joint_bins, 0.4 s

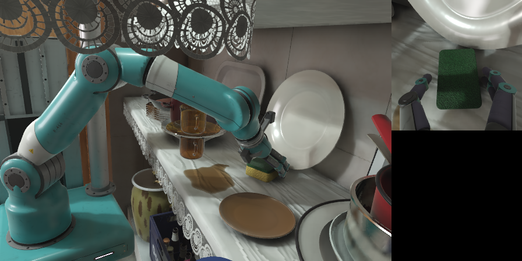R joints -52 31 80 30 59 -4, 288 492 24, -19 66 -73, 96 28 0, 86, tips 0 -51 122, 10 50 123, -10 50 123. Torso joints 329. Camera 717 7 307, -80 51 -31, 52 85 5

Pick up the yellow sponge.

129 128 127 127 130 128 142 128 139 128 128 115 128 128 115 128 128
